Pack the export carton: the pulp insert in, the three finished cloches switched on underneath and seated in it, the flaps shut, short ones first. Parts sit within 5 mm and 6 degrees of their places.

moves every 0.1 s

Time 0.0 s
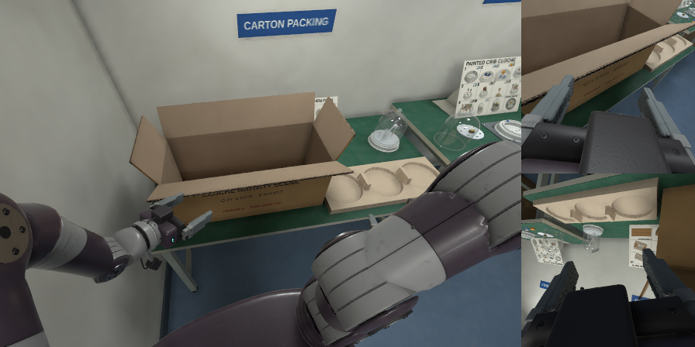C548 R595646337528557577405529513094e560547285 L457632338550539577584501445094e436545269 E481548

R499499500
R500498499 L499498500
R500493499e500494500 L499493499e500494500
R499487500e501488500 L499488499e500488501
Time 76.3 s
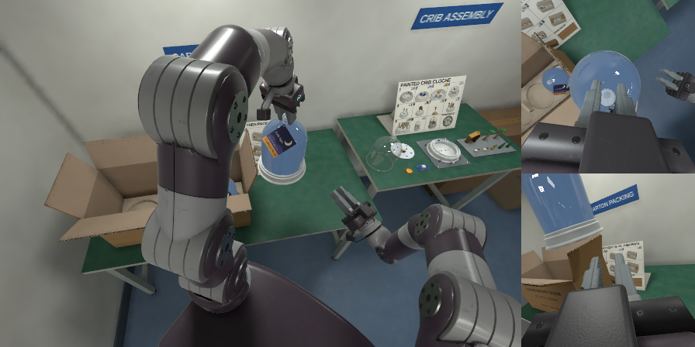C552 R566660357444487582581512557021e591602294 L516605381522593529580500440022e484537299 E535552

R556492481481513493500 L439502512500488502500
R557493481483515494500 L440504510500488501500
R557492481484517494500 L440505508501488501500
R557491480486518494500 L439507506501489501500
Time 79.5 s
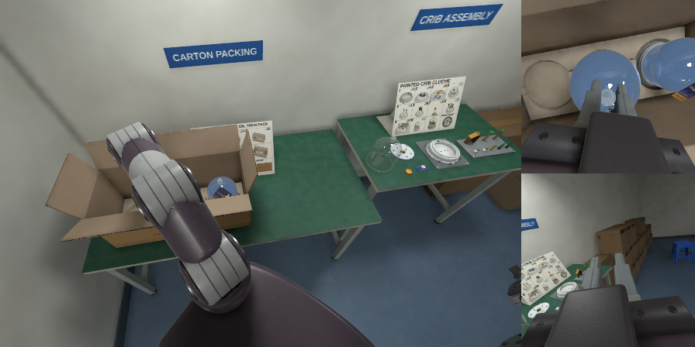C552 R700634308580483557558499418021e621587259 L407694394506594534598500482022e434590336 E535552

L501510499501499500500
L501516498
L501521498
L500522498
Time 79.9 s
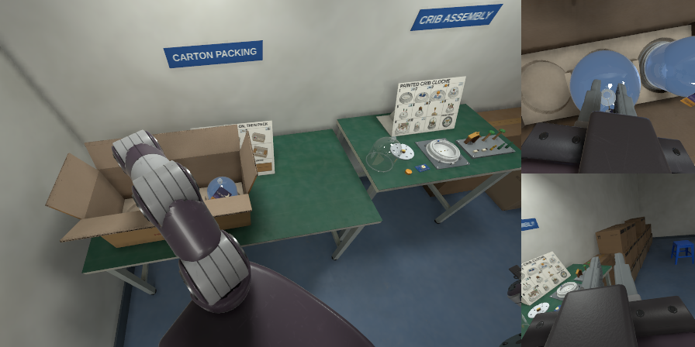C552 R700634308580483557558499418021e621587259 L407703394506594535599500483022e433596337 E535552

L500519498
L500513498
L501509498
L501504498
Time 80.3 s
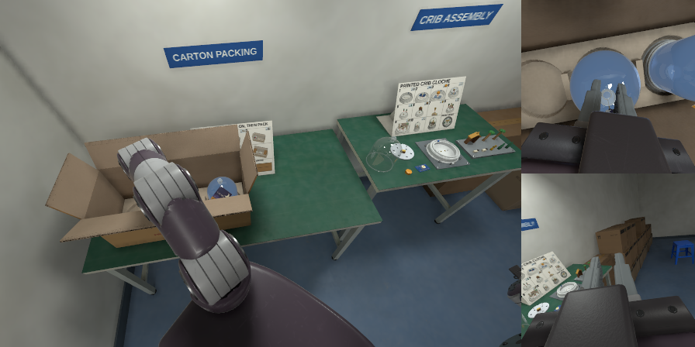C552 R700634308580483557558499418021e621587259 L407710394506594535599500483022e433603338 E535552

L500501498
hold
L500499498
hold
hold
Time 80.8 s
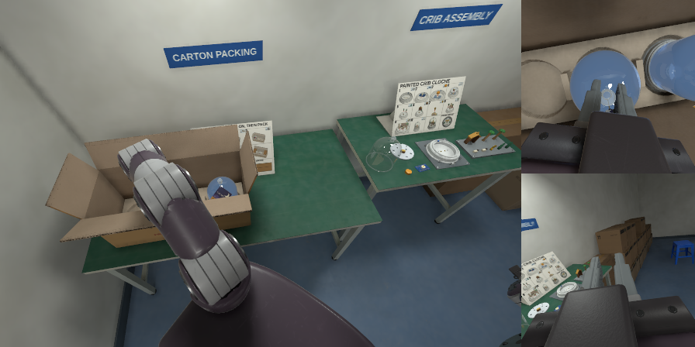C552 R700634308580483557558499418021e621587259 L407710394506594535599500483022e432604338 E535552

L500500499500500500522
hold
hold
hold
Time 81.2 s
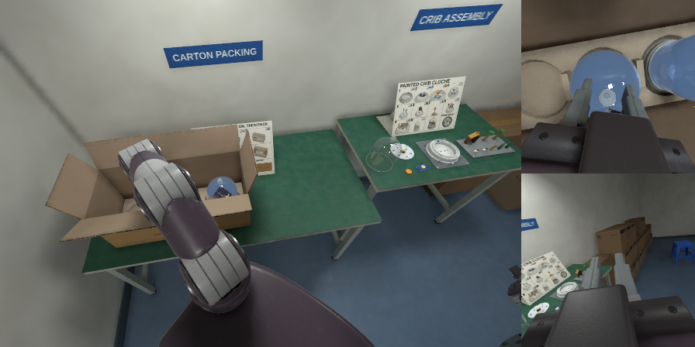C552 R700634308580483557558499418021e621587259 L407710394506594535599500483044e432604339 E535552

L500496497500500500506
L500490495
L499478494
L499465492
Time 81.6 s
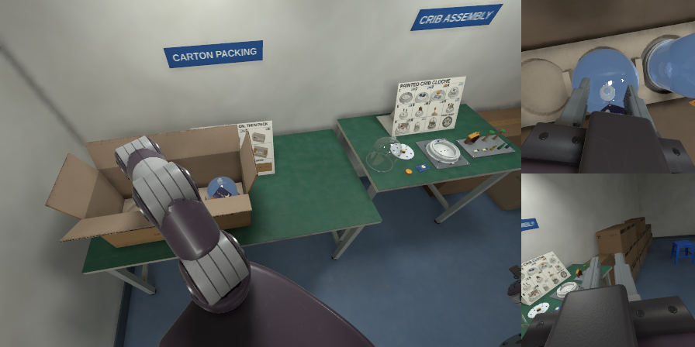C552 R700634308580483557558499418021e621587259 L406705393505594535599501483050e433599337 E535552

L500454492
L500446495500500500500
L503443497500502500500
L508443497499505501500
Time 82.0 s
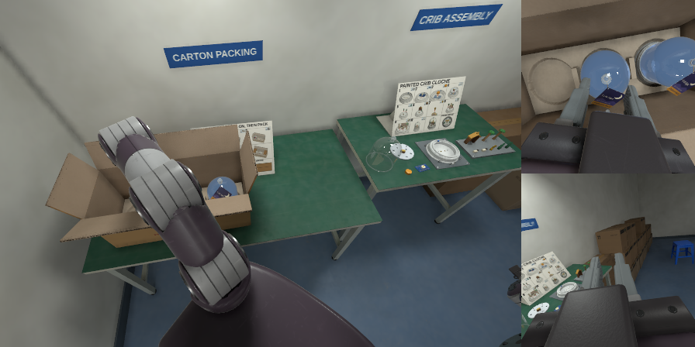C552 R700634308580483557558500418021e621587259 L407683391505593536598501482050e436581332 E535552

L517448498498512503500
L528457499497519506500
L535468499497524507500
L538479499497526507500
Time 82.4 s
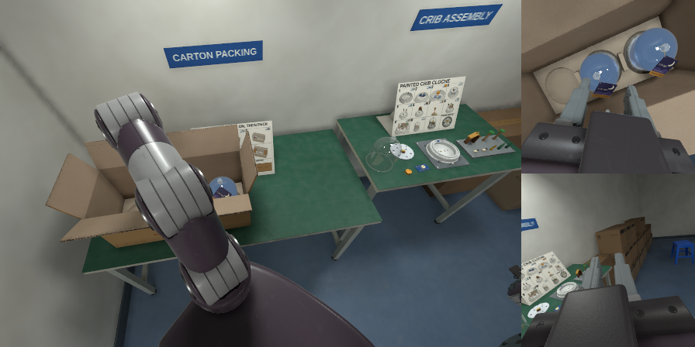C552 R700635308580483557558500418021e621587259 L418664390505595531590509458050e446566329 E535552

L539486499497527507500
L539490499496528506500
L540491500496528506500
L540491500497528505500
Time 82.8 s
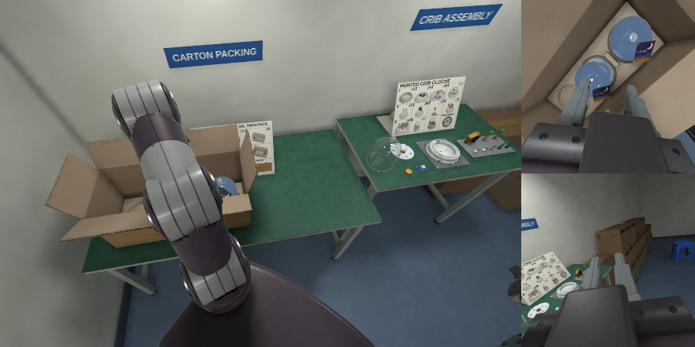C552 R700635308580483557558500418021e620587259 L435659391506597524564514424050e456560329 E535552

L540491500497528505500
L539491500497527504500
L539490500498527503500
L539490500498528503500
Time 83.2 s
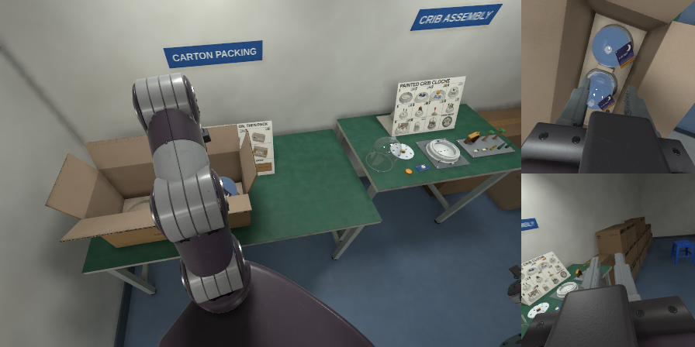C552 R700635308580483557558500418021e620587259 L453656391508598517526514405050e464557329 E535552

L538491501497528503500
L539491502497528502500
L539493502498528501500
L539495501498528501500
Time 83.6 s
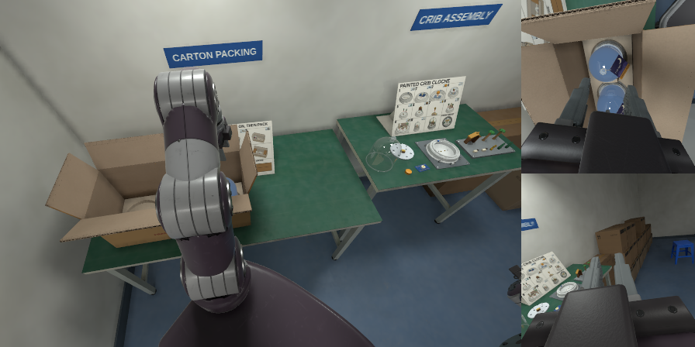C552 R700635308580483557558500418021e620587259 L470652392509599509483511402050e472556330 E535552

L538499500497527501500
L538503499497528500500
L539506499498528499500
L539508498498528499500
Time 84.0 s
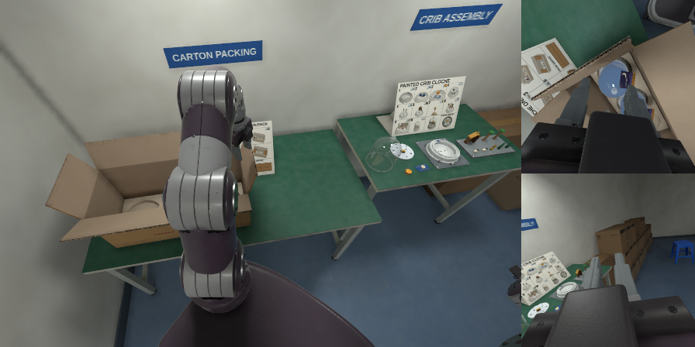C552 R700635308580483557558500418021e620587259 L487653392509600501443506418050e480558333 E535552

L537509498498526499500
L533509498498524498500
R499499499 L526508498499519498500
L517505498500512498500
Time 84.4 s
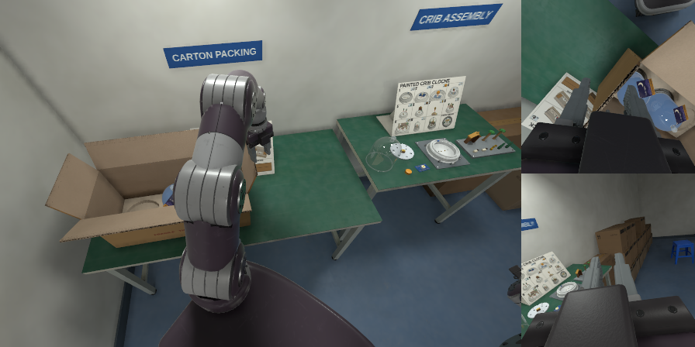C552 R700635308580483557558500418021e620587259 L502657391510599494418505443050e487562337 E535552

L509502498500507498500
hold
hold
L499500500
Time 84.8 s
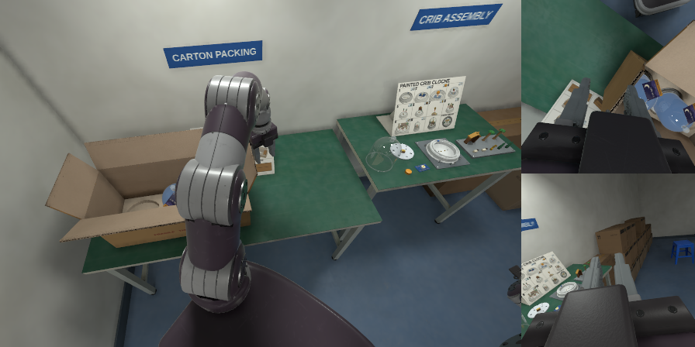C552 R700635308580483557558500418021e620587259 L504658391511599494414506449050e488563338 E535552

hold
B500502500
B501507502
B503514503
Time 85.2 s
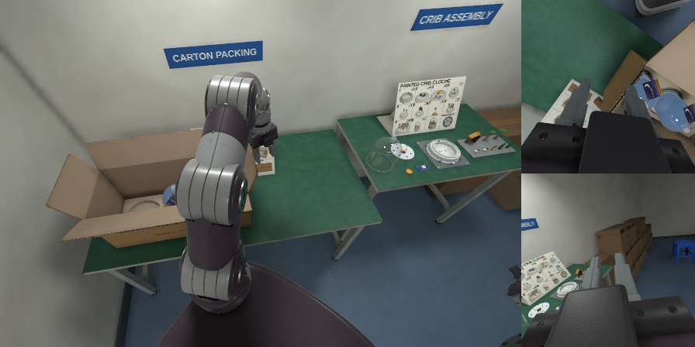C552 R700635308580483557558500418021e619587260 L504658392511599494414506448050e487563339 E535552

B505522505
B506530507
B507537508
B508543509
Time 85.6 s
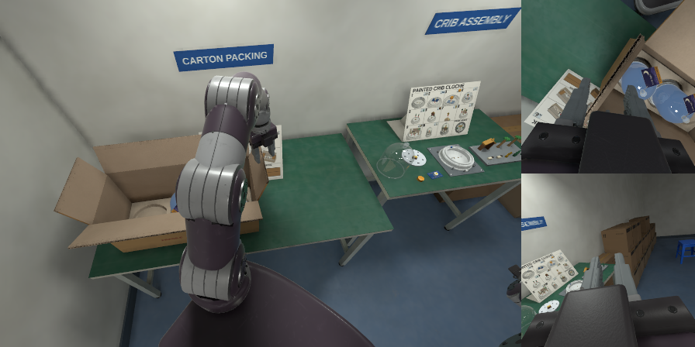C552 R699635309580483557558500419021e619587260 L504658392511599494415506448050e487563339 E535552

B509549511
B510554512
B511558513
B512562513
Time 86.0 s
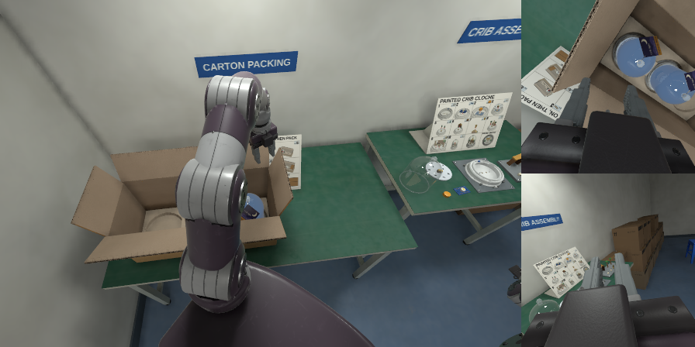C552 R700635308580483557558500418021e619587260 L504658392511599494415506448050e488563339 E535552

B512565514
B512567515
B513568515
B513569515
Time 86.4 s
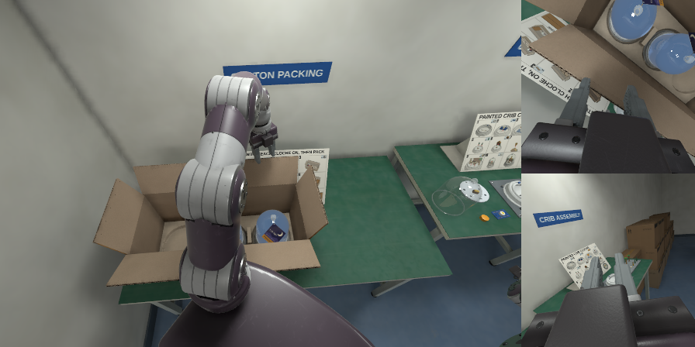C552 R700635308580483557558500418021e620587259 L504658391511599494415506448050e488563338 E535552

B512568515
L499499499 B512567515
B512565514
B512562513
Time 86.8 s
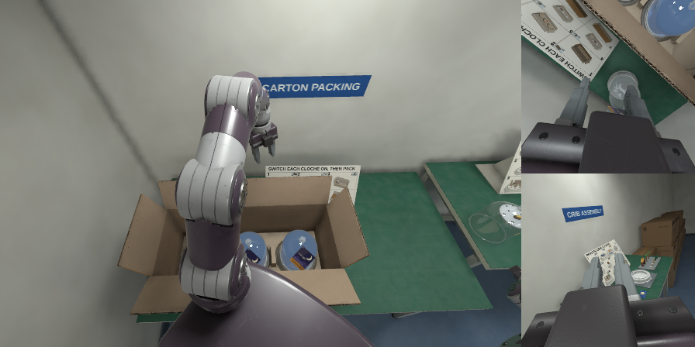C552 R700635308580483557558500418021e620587259 L504658391511599494415506448050e488563337 E535552

B511557513
B510551512
B509547510
B507541509
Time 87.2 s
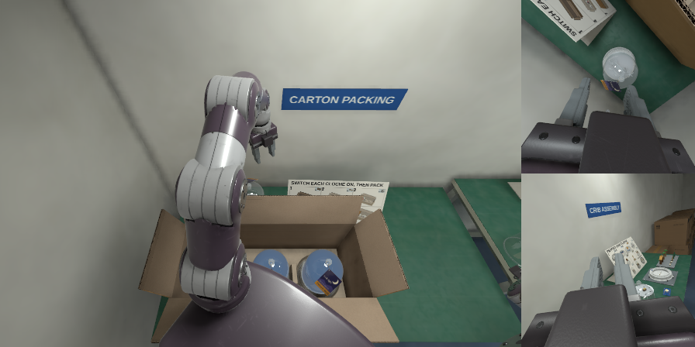C552 R700634308580483557558499418021e621587258 L505659391511599494415506448050e489563337 E535552

B506534508
B505527506
B504520504
B503512502
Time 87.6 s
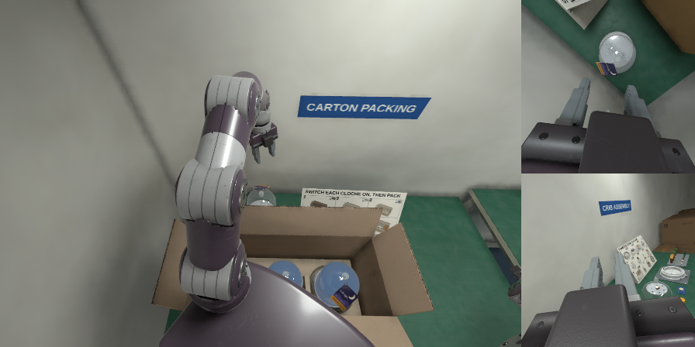C552 R700634308580483557558499418021e621587258 L505658391511599494415506448050e489563337 E535552

hold
hold
hold
hold
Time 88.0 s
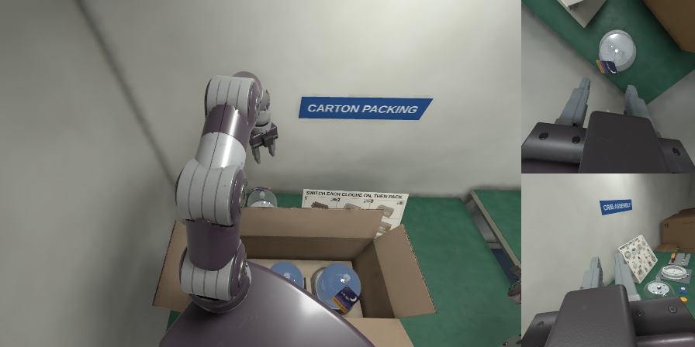C552 R700635308580483557558500418021e620587259 L504658391511599494415506448050e488563338 E535552

hold
hold
L498506499
L498513497499500500500
